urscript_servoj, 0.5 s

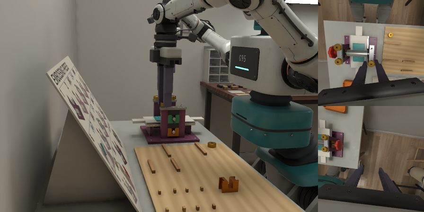R joints 153 70 -119 118 -57 108 -132, 314 -326 991, 0 0 -100, 1 -100 0, 60. L joints 130 14 -112 95 -52 79 82, 407 28 926, -1 0 -100, -21 98 0, 31. Torso joints 219. Base. Camera 602 976 1122, -18 -96 -21, -98 18 2
servoj([2.6650, 1.2246, -2.0705, 2.0674, -0.9993, 1.8832, -2.3057]) # right
rq_move(136) # right
servoj([2.2648, 0.2507, -1.9541, 1.6655, -0.9022, 1.3725, 1.4230]) # left
rq_move(194) # left
set_torso([0.219])
set_base([0.000, 0.000, 0.0000])

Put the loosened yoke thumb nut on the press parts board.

servoj([2.6661, 1.2229, -2.0697, 2.0658, -0.9978, 1.8847, -2.3057]) # right
servoj([2.1227, 0.2958, -1.7800, 1.6702, -1.0453, 1.4907, 0.3632]) # left
